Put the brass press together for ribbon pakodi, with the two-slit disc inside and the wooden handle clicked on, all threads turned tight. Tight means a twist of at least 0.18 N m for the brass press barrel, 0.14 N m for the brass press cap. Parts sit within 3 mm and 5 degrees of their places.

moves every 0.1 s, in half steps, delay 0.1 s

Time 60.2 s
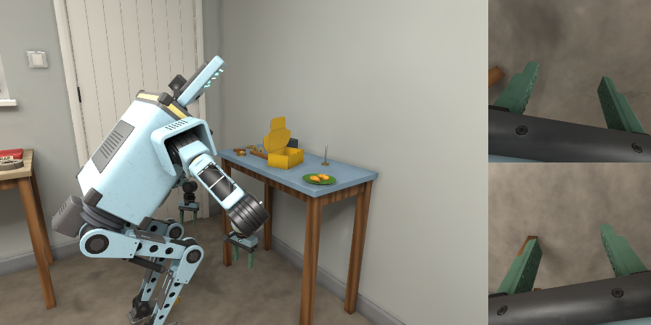C516 R502682511500600500422500563066e507595441 L421703631494598479403499522067e359611660

B500490500
B500490500
B500490500
B500489500
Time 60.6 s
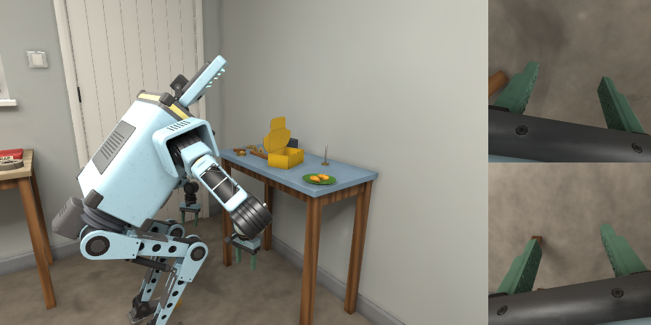C516 R504682508500600500422500563066e508595438 L423702628494598479403499522067e361611658

B500489500
B500489500
B500490500
B500490500
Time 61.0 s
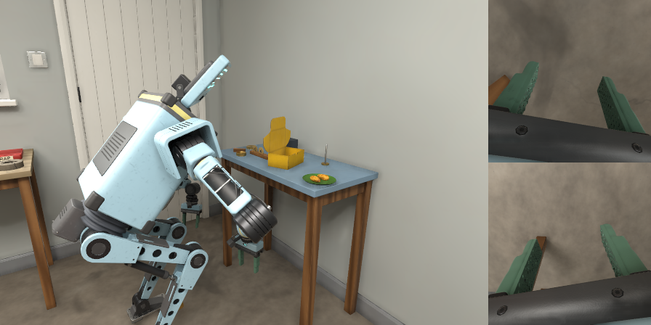C516 R507682504500600500422500563066e512595434 L426702623494598479403499522067e364611653

B500490500
B500490500
B500490500
B500490500
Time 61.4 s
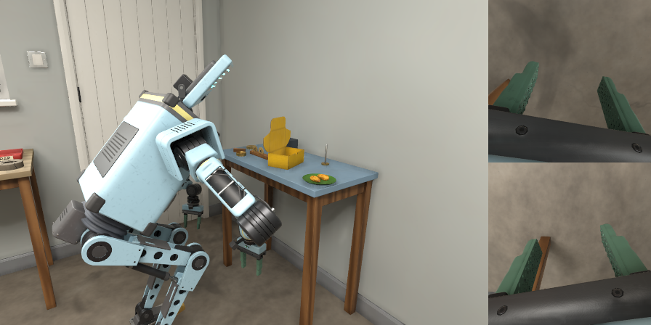C516 R509682500500600500422500563066e514595430 L429702619494598479403499522067e367611649

B500491500
B500492500
B500492499
B500492499
